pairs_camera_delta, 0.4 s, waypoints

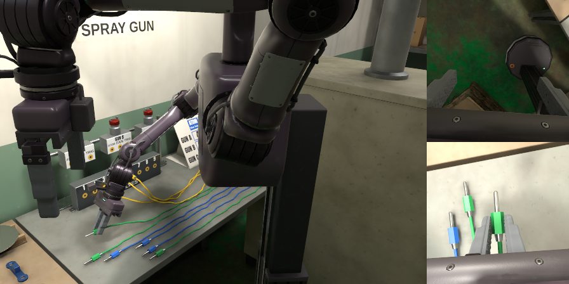R -397 301 1226, -39 92 3, -69 -31 66, 16. L -198 53 472, -3 92 40, -7 -40 91, 110. Base. Camera 846, 3 -92 -40

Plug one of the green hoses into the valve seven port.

R: position x=+39 y=-60 z=+97 rotation rx=-0.7 ry=+23.8 rz=+10.0 grip=-16 | L: position x=+0 y=-1 z=+1 rotation rx=-0.1 ry=+0.0 rz=+0.0 | base forward=+0 left=+0 turn_left=+0.0
